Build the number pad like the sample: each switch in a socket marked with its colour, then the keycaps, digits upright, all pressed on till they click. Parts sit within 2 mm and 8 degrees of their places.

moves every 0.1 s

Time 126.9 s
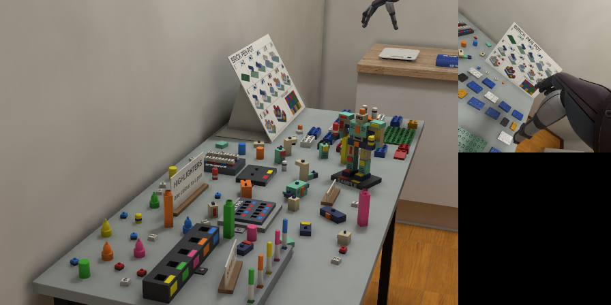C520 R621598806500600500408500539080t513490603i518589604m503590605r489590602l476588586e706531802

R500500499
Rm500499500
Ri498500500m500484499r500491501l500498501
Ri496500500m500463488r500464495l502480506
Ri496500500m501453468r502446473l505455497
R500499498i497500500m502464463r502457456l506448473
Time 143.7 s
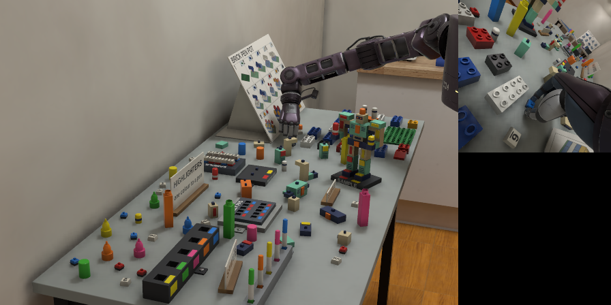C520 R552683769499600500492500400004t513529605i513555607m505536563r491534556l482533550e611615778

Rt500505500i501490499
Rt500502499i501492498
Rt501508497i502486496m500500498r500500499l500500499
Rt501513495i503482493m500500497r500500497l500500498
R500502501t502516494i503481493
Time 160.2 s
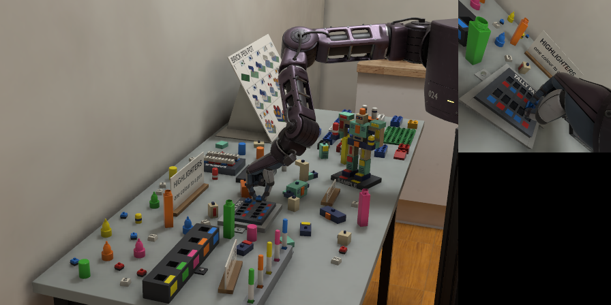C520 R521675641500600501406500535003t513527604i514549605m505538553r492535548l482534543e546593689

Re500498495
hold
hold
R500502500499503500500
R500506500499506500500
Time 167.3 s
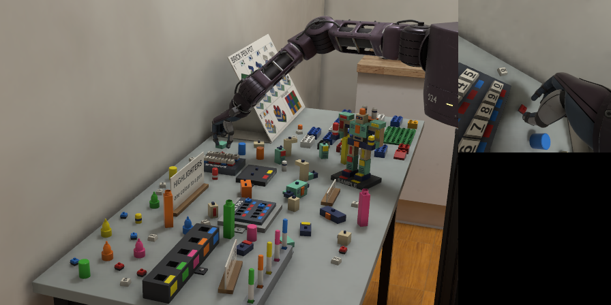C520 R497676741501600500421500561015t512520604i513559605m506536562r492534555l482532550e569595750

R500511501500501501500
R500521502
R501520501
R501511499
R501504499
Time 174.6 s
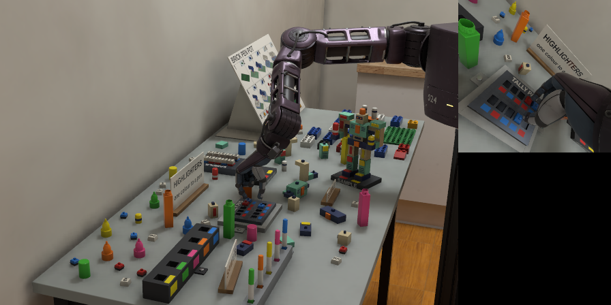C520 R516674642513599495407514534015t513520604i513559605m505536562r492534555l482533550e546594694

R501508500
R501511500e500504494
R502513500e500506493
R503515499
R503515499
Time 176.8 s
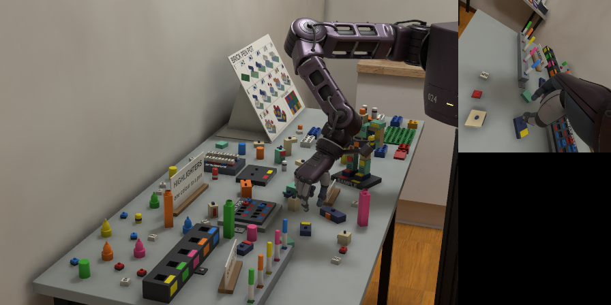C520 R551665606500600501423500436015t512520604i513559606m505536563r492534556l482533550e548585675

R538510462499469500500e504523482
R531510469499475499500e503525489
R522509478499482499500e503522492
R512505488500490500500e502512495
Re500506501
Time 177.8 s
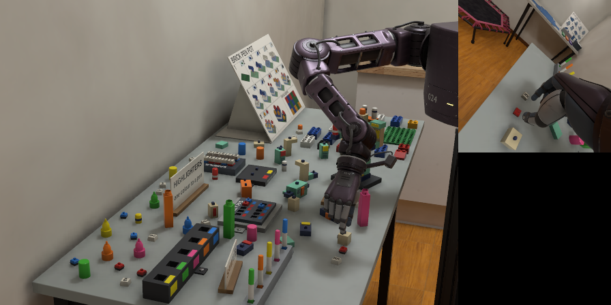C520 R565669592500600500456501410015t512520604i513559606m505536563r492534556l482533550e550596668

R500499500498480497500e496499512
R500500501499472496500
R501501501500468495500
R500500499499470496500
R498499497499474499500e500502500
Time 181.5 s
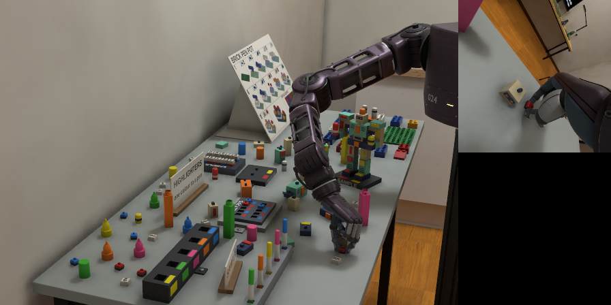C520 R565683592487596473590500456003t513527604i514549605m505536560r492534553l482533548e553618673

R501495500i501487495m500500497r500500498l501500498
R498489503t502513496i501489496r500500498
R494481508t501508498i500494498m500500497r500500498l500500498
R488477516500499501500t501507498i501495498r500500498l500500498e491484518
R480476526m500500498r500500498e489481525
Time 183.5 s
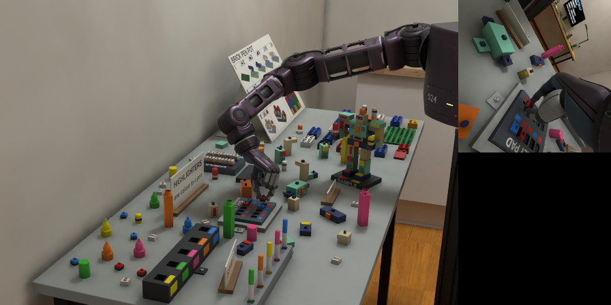C520 R523676645490596472594500465004t513527604i513550605m506538554r491535548l482534544e549612706

Rm500500501
hold
R501500498501500500500
R502502497502499499500
R502504496
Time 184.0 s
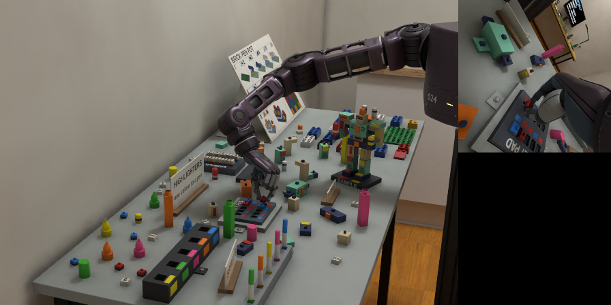C520 R524676644490596474594500466004t513527604i513550605m506538555r491535548l482534544e549612705

R502504498
R501503499
hold
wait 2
R501500500500499500500t500503499i500497499
R501500500500498500500t500499500i500499500
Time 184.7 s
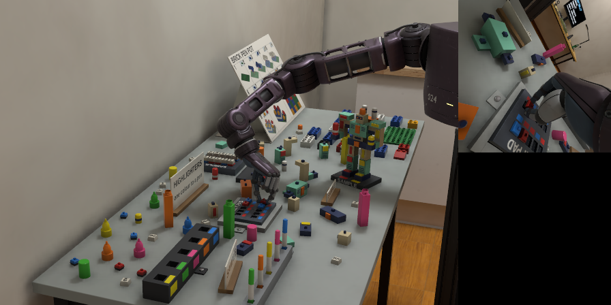C520 R523678644491596474594500466004t513527604i513550605m506538555r491535548l482534544e549613703

R502500500t500498500i500502500
Rt500496500i500504500
Rt500494500i500508500m500500502r500500501l500500501
Rt500495500m500501503
Rt500498500m500499505r500499505l500499504
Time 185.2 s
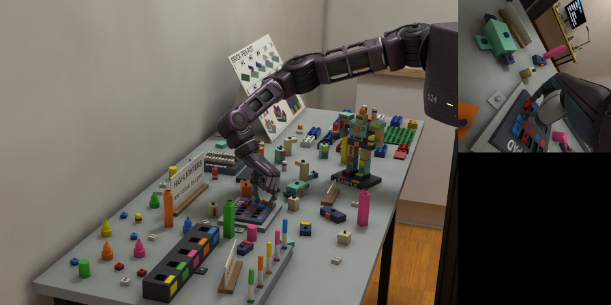C520 R524678644491596474595500467012t513522604i513556605m506537556r491535549l482534544e549613703

R501498499m500499505e499495500
R501491499l500500503e498489502
R500484500501500501500m500500503r500500502l500500501e496485503
R498488501507501502500r500500502l500500501e496485497
R494495501513502503500e495485485
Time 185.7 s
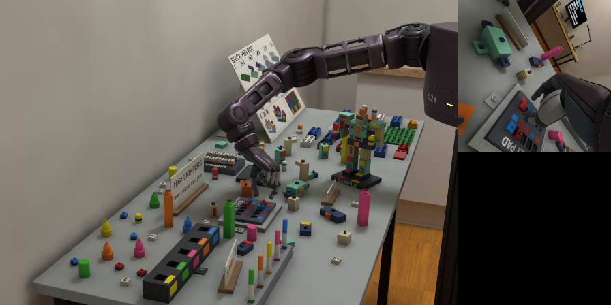C520 R523674645490597477594502467014t513521604i513559606m506537562r491534554l481534548e548608703

R492498500516502504500l500500501e495484478
R492499501516502504500e496486477
R496499501510502503500l501500501e497490485
R499499501504501501500e499496494
hold
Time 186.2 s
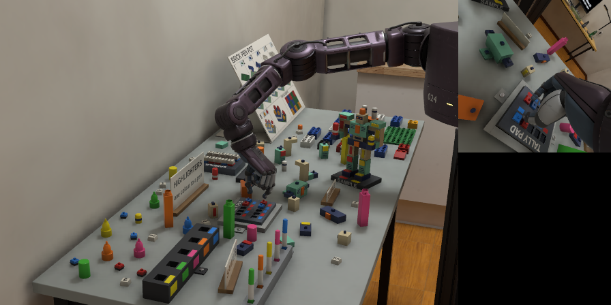C520 R519673646484599498593514466014t513521604i513559606m506537562r491534555l482534549e546602695

Rl500499501
hold
R501501499
R500503499
R500507500
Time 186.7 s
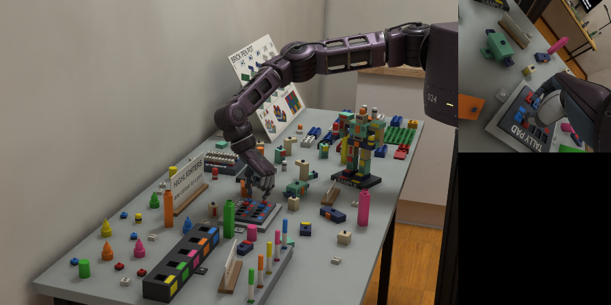C520 R519674646485599498593514466014t513521604i513559606m506537562r491534555l482533550e546603694

R501511500500500501500
R501513500i499500500
R500517501
R498516501
Ri500505502
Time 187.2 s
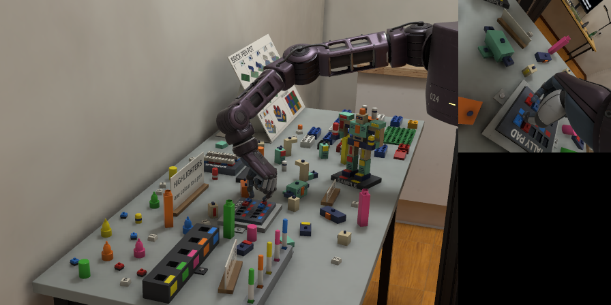C520 R521676645485599497593513466012t513521604i513554603m506537562r491534555l482533550e547605693

R496514502
Ri499507503
R496512502i499508503
R499502500i499509504
R501491500501502500500
R497484508498509493500i500509502
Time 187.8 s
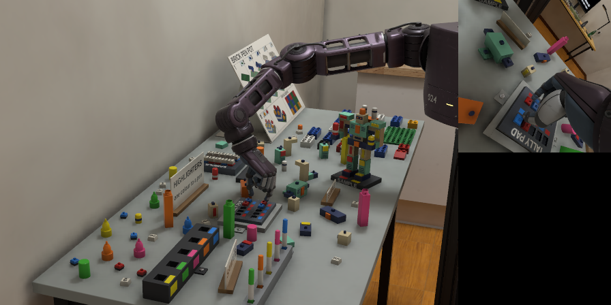C520 R520674646486599498592512463016t513521604i512562607m506537563r491534555l482533550e547604695

R491478518495519488500i500500499
R487478527495527491500i500496499e502493532
R485477533498533496500i500496499e504485545
R484479535500535499500i500497499e508484549
R484482535501536499500e511486546
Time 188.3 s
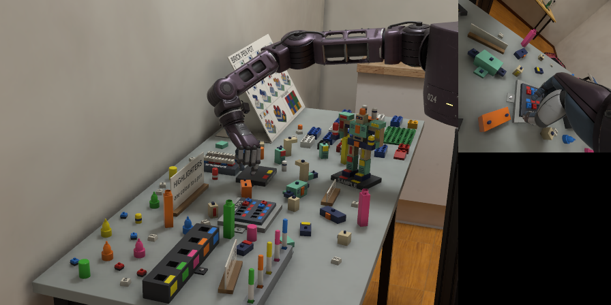C520 R513664660495600496565500424014t513521604i512559606m506537563r491534555l482533550e548599713

R483486535501535499500
R483489535500535500500
R483492535500535500500
R484495533500534499500
R487498527500528499500e513494522
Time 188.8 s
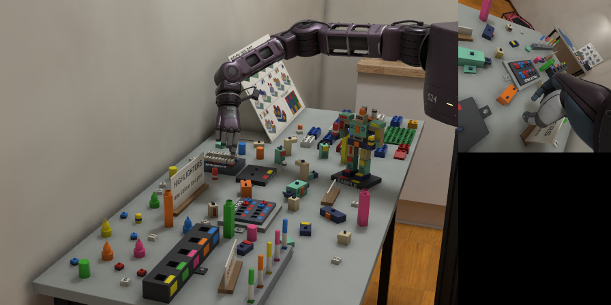C520 R503659680496600500501500400014t513521604i512558605m506537563r491534555l482533550e556595733

R491499520500520500500e509494515
R495499510500511500500
R499500503
hold
hold
hold
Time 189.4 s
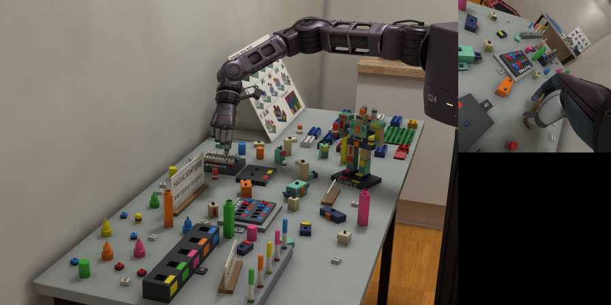C520 R501659684496600500487500401014t513521604i512558605m506537563r491534555l482533550e558593736

B503503500
B508509500
B514516500
B520523500
B525529500
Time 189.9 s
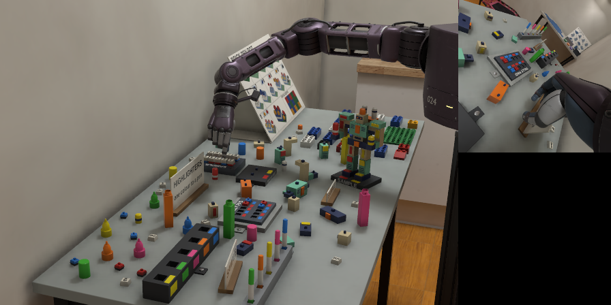C520 R499659678496600500488500401014t513521604i512558605m506537563r491534555l482533550e556593728

B530534500
B534538500
B538543500
B541546500
B544549500
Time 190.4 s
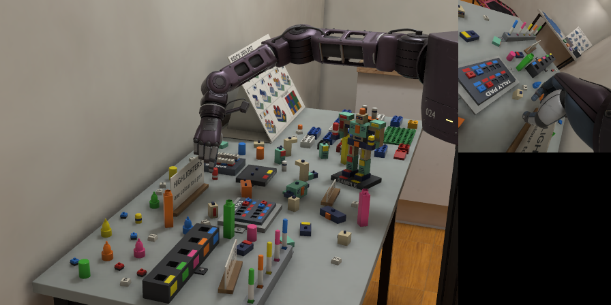C520 R492659652496600500488500401014t513521604i512558605m506537563r491534555l482533550e547593701

B546551500
B546552500
B547553499
B546552499
B545551500
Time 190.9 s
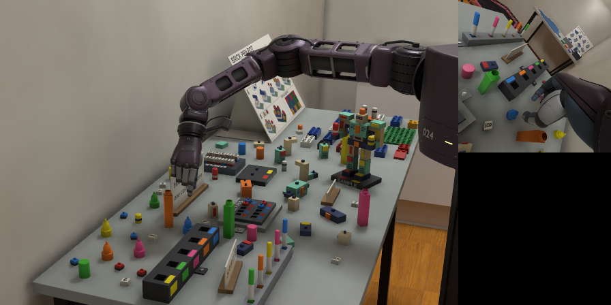C520 R480659616496600500488500401014t513521604i512558605m506537563r491534555l482533550e536593665

B544549500
B541546500
B537542500
B533538500
B530533500
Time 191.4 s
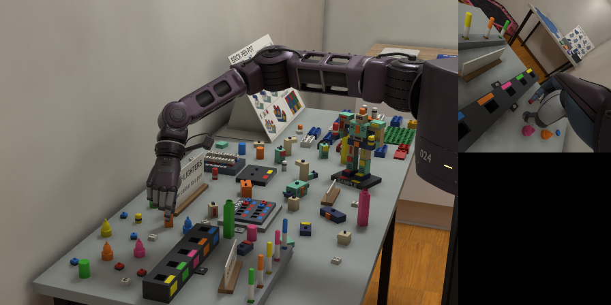C520 R470659582496600500488500401014t513521604i512558605m506537563r491534555l482533550e527593634

B525528500
B519521500
B513515500
B508509500
hold
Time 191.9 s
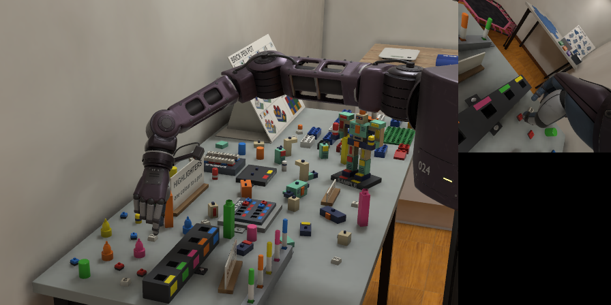C520 R466659569496600500488500401014t513521604i512558605m506537563r491534555l482533550e523593621

hold
hold
hold
hold
hold
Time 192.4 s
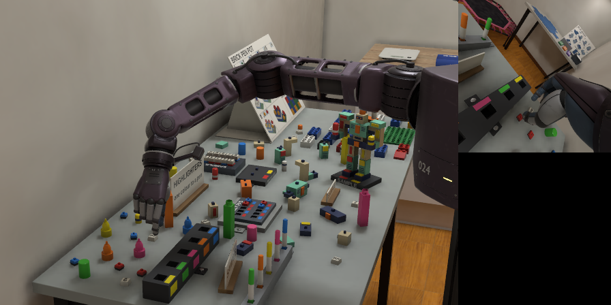C520 R466659568496600500488500401014t513521604i512558605m506537563r491534555l482533550e523593620

hold
hold
R496500508500509500500
R491500518500520500500
R487502526500528499500
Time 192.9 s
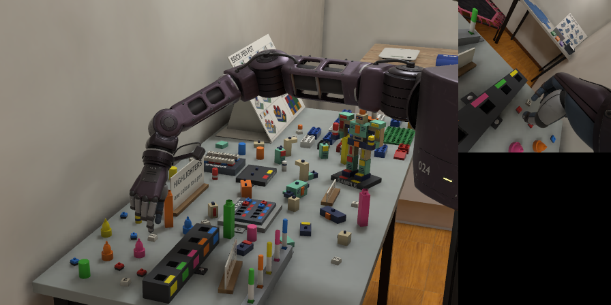C520 R463659573497600501469500405014t513521604i512558605m506537563r491534555l482533550e524593623

R485504531500533499500
R484508533500535500500
R484511532499535500500
R484514532499536500500
R483515532499536500500
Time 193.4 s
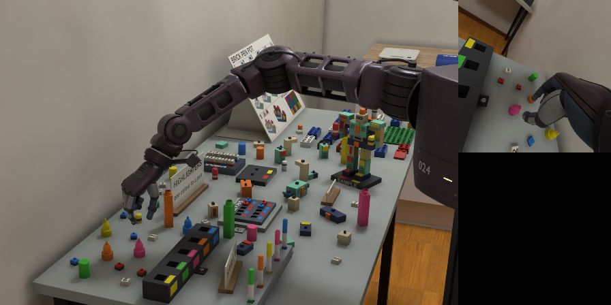C520 R455664589499600501423500437014t513521604i512558605m506537563r491534555l482533550e528592627

R483519532499536500500
R484521531500534500500
R487521526500529500500
R490517518500521500500
R495510510500511500500
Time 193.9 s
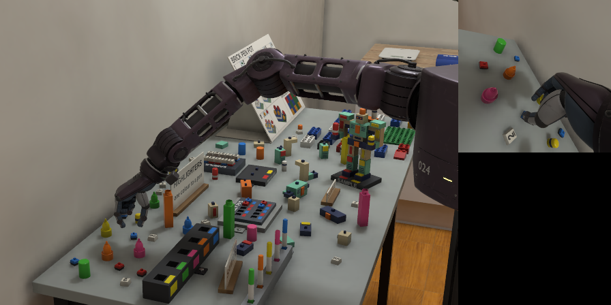C520 R447675604500600500401500488014t513521604i512558605m506537563r491534555l482533550e524592622

Re506517506
hold
hold
R501499498
R501500498501500500500
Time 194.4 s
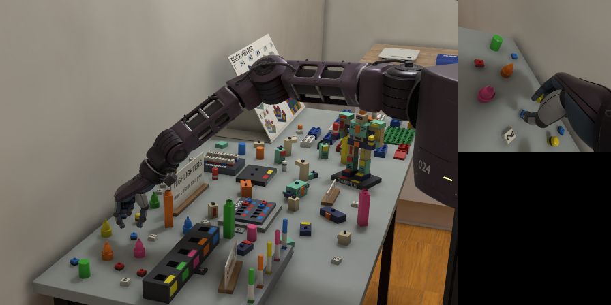C520 R447675604500600500401500489014t513521604i512558605m506537563r491534555l482533550e525597623

R502501499506500500500e499503499
R503501501512500501500
R504502502517500502500
R504503501519500503500
R503507501514500502500
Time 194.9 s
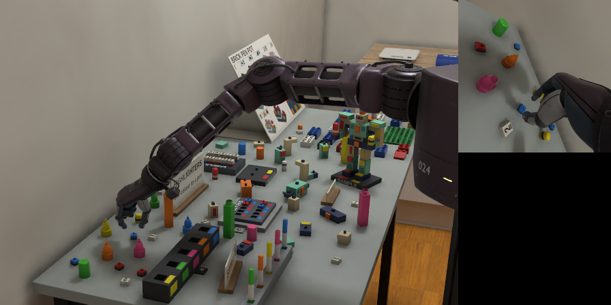C520 R448677606497597525401500489014t513521604i512558605m506537563r491534555l482533550e524597622

R502510500508499501500
R501512500504499500500
R501513500502500500500
R501509499
R501504500
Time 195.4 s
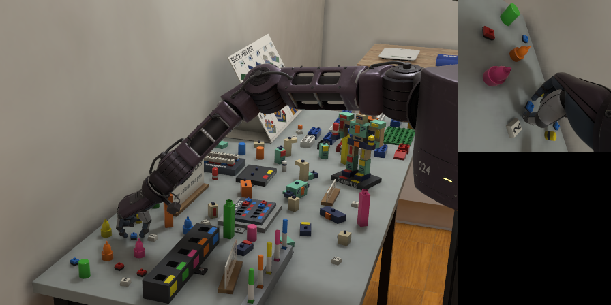C520 R448683606497595530401500489014t513521604i512558605m506537563r491534555l482533550e522600619

hold
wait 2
Rt499503500i500495500
hold
hold
Rt500503500i501495500
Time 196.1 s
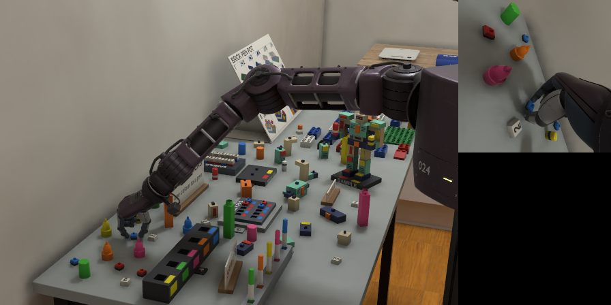C520 R448683607497595530401500489010t512523604i513554605m506537563r491534555l482533550e522601618

Ri500495500
Rt500503500i500495500
Rt500503500i500495500
Rt500502500i500497499
Rt501507498i501492497m500500498r500500499l501500498
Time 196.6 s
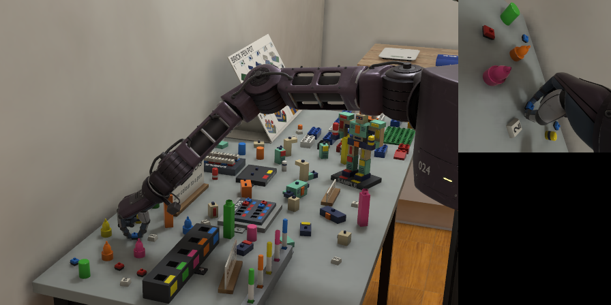C520 R448683607497595530401500489005t512525604i513549606m506537563r491534555l482533550e522601618

Rt502513496i503487495m500500497r500500498
R501498499t502514495i503487495
R501495498t501515495i502486494m500500497r500500498l501500498
R502486499t502514496m500500497r500500498
R503473501500501500500r500500498l501500498
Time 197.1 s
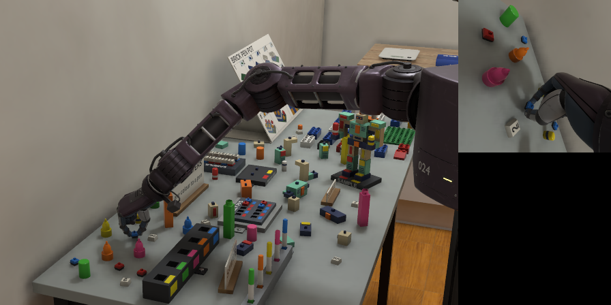C520 R448680606497595530401500489003t512527604i513548605m506537558r491534552l483533547e523599620

R506461506i502486495m500500497r500500498l500500498
R510451511500502500500
R514448515500503500500t502515495i502487495m500500498r500500498l500500498
R516448517500504500500m500500498r500500498
R521456521500505500500
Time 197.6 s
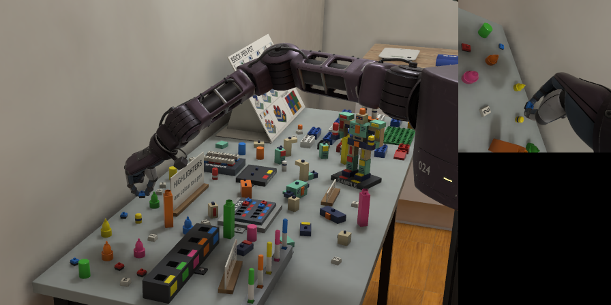C520 R452659612498596530400500492003t513527604i513548605m506537555r492534550l482533545e533590633

R528471526500507500500
R537485531500508500500m500501498r500501498l500501499
R544495532500509499500
R547505529501510499500
R548515523501510500500
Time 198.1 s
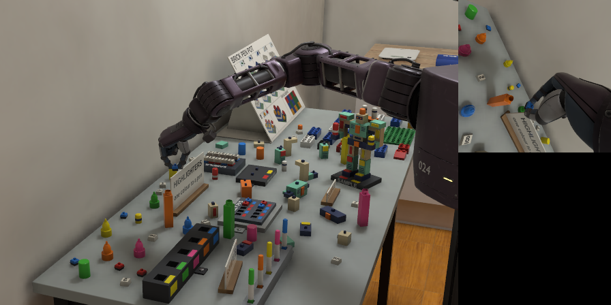C520 R473649628502596529400500508004t513527604i513548605m506538553r492535548l482534543e552594647

R550522518500509500500e540513516
R550524513500509499500e539515513
R550525508500509499500e535509510
R551526503500509500500e529496508
R551525499500509500500e523490506
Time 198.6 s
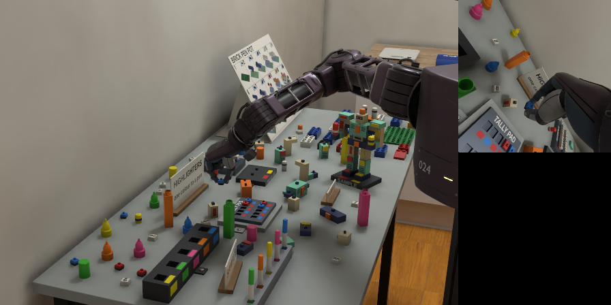C520 R499662635507596529403499524004t513527604i513548605m506538552r492535547l482534543e572598654

R551526496500508499500e516488504
R543525494500507499500e505488502
R530523495500505500500e493490499
R517517496
R506508497500501499500
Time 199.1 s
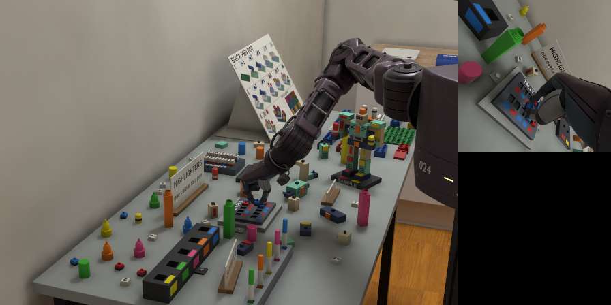C520 R519674633509596528406499534004t513527604i513548605m506538552r492535547l482534543e574593655

hold
hold
hold
R500500499
R500500501
R501502507498501501500
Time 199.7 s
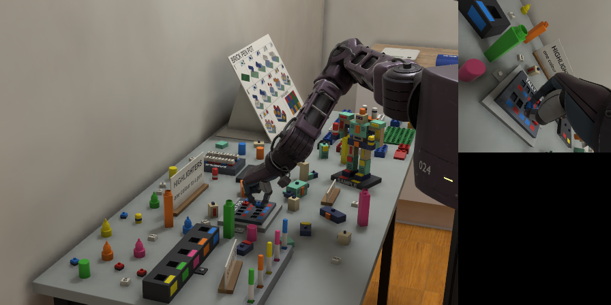C520 R519674633510595528406500535004t513527604i513548605m506538552r492535547l482534543e574593654

R502504513497502501500
R502503511
hold
hold
hold
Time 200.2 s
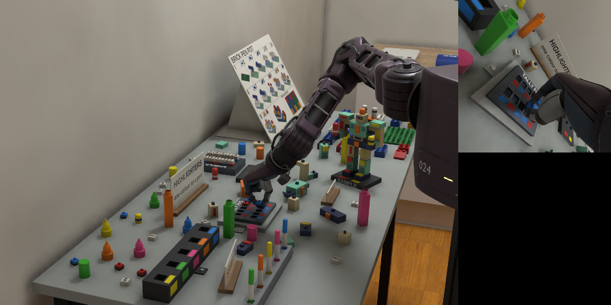C520 R520676637510596525407500536004t513527604i513548605m506538552r492535547l482534543e577592655

hold
hold
R499500498
hold
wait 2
R500502497
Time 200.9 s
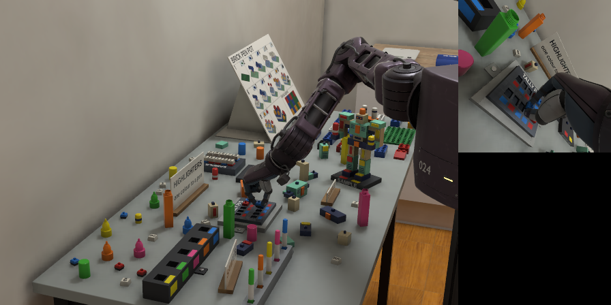C520 R519676636510596525407500536004t513527604i513548605m506538552r492535547l482534543e576592655

R499503495
R499504496
R500505498
Re496498500
hold
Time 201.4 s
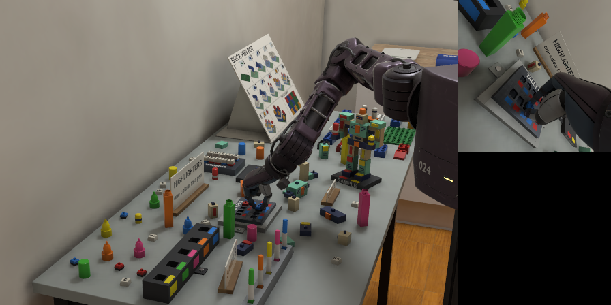C520 R519678635510596525407500536004t513527604i513548605m506538552r492535547l482534543e574593654

hold
hold
R499501498t501507498i501493498r500501500
Rt500501500i500499500r500500499
Rt500498500i500502500r500499500
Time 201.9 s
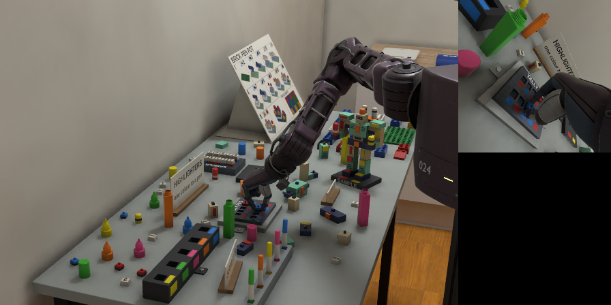C520 R519678635510596525407500536005t512525604i513549606m506538552r492535547l482534543e573592654

Rt500496500i499504500r500499500
Rt500493500i499510500m500500502r500500501l500500501
Rt500493500i499511500m500497504r500499503l501498502
Rt500498500i499510499m500499504r500500506l500499504
R500498499i500506499m499499506
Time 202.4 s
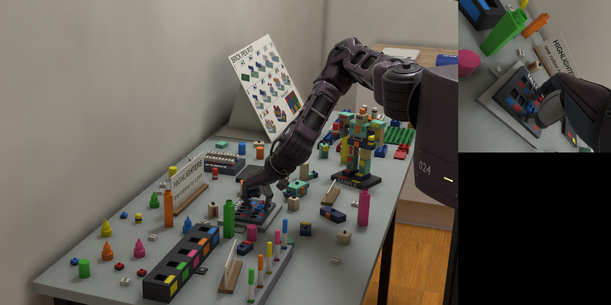C520 R519678635510596525407500536017t512519604i512560605m506536556r492533550l482532546e573593654

R500491499i501500500m499500505r500500503l500500502
R501485499498500500500i500497500m500500505r500500502l501500501
R505488499491500499500r500500502l501500501
R509494499484500498500i500498500l500500501
R510498499480500498500l500500501
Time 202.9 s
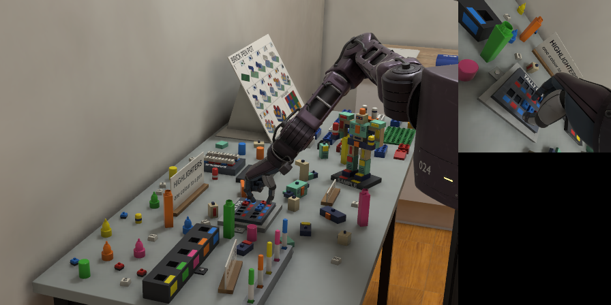C520 R521674635511598513407506536015t512520604i512559605m506536562r492534555l482532548e582590656

R509499499481500498500l500500501
R505499499488501499500
Rl500500501
R500500498499500500500
hold
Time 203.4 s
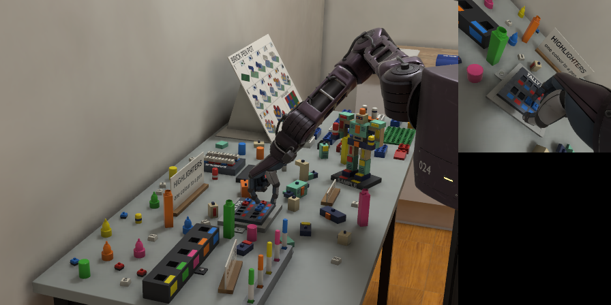C520 R523673634513599495407514535015t512520604i513559605m506536562r492534555l482532550e587587656

hold
R500502500
R500506500501500500500
R500509499
R499510499
R501513499i500501501
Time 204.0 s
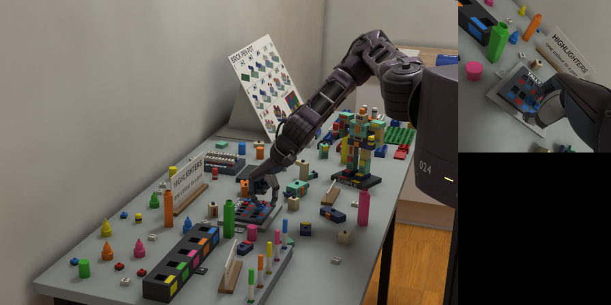C520 R523675634512599496407513535014t512520604i513557604m506536562r492534555l482532550e586588656

R501515499
R503515499i500504502
Ri500505503
R504514498i500507503
Ri500507503
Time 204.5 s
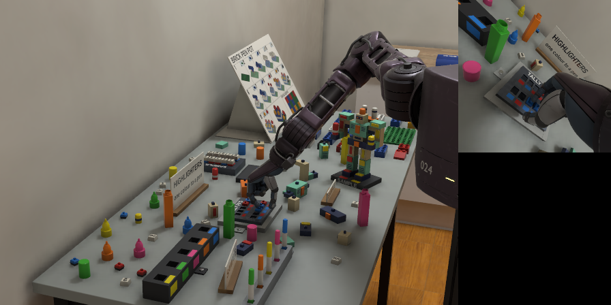C520 R522677635510599496407511535013t512520604i513554603m506536562r492534555l482532550e586589656

R504510498i500508504
R502501499i500509504
R499491498500500498500i500509503
R492483493503501505500i500508501
R485476485505501511500i500500499
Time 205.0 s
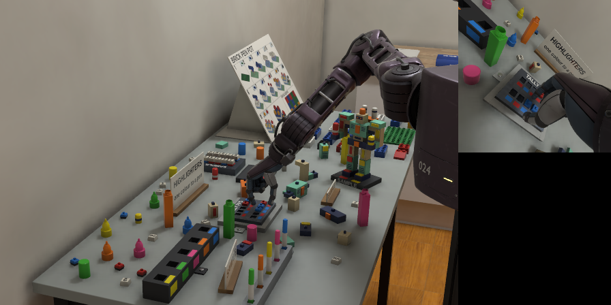C520 R522674634511599496407511535017t512520604i513563607m506536562r492534555l482532550e587588656

R477471478503502509500i500496499e494508500
R470469474501502504500i500495499
R466468473501502501500
R466469472500502500500
R466473471500503500500
